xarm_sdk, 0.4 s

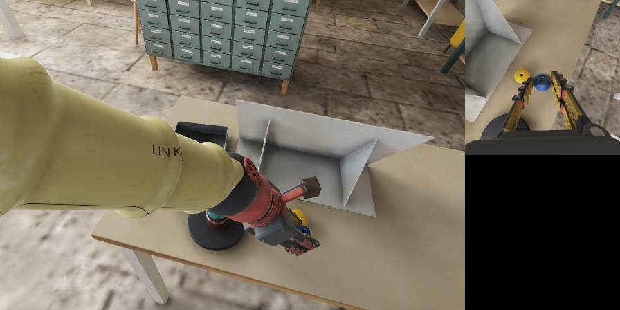R 485 -630 115, 15 -58 -80, -97 -25 0, 42. Camera 255 -461 604, 67 -4 -74, 1 -100 6
arm.set_servo_cartesian([484.6, -630.2, 115.4, 179.7, -37.0, -75.3])
arm.set_gripper_position(270)

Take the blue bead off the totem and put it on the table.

arm.set_servo_cartesian([467.9, -673.8, 48.0, 179.5, -37.5, -78.2])
arm.set_gripper_position(209)
